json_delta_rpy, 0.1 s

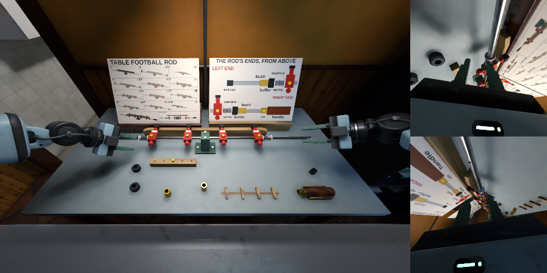R 492 -401 1041, 44 70 -56, -80 1 -60, 38. L 491 309 993, 46 -48 -74, 77 -21 61, 38. Base. Head 0 46. Camera 112 -1 1429, 69 0 -72, 0 -100 0

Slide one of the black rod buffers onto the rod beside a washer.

{"left": {"position": {"x": -3.1, "y": -0.6, "z": -1.5}, "rotation": {"roll": 2.8, "pitch": -0.5, "yaw": 0.0}}}
